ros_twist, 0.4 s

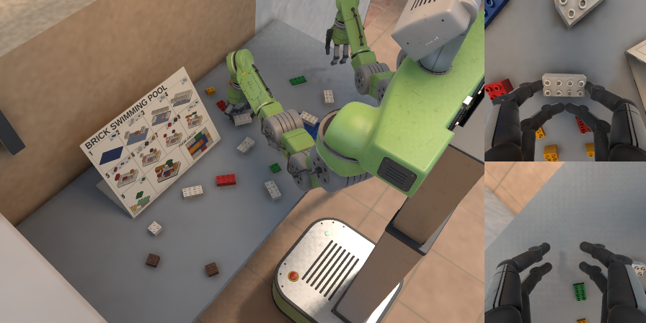R 473 -503 70, 0 0 -100, -77 63 0, 45, tips 18 -31 147, 18 30 147, -18 31 147, -18 -31 147. L 587 -54 31, 0 0 -100, 55 84 0, 58, tips 18 35 147, 18 -39 147, -18 -8 141, -18 8 141. Base. Camera -88 746 1249, 36 -43 -82, -77 -64 0

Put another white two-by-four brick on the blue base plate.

right_twist: {linear: {x: 0.000, y: 0.000, z: 0.000}, angular: {x: 0.00, y: 0.00, z: 0.00}}
right_gripper: {position: 0.045}
right_thumb: {thumb_x: 0.000, thumb_y: 0.000, thumb_z: 0.000}
right_index: {index_x: 0.000, index_y: 0.000, index_z: 0.000}
right_middle: {middle_x: 0.000, middle_y: 0.000, middle_z: 0.000}
right_ring: {ring_x: 0.000, ring_y: 0.000, ring_z: 0.000}
left_twist: {linear: {x: -0.116, y: -0.004, z: 0.092}, angular: {x: -0.01, y: 0.00, z: 0.53}}
left_gripper: {position: 0.043}
left_thumb: {thumb_x: 0.000, thumb_y: 0.000, thumb_z: 0.000}
left_index: {index_x: 0.000, index_y: 0.000, index_z: 0.000}
left_middle: {middle_x: 0.000, middle_y: 0.000, middle_z: 0.000}
left_ring: {ring_x: 0.000, ring_y: 0.000, ring_z: 0.000}
cmd_vel: {linear: {x: 0.000, y: 0.000}, angular: {z: 0.000}}
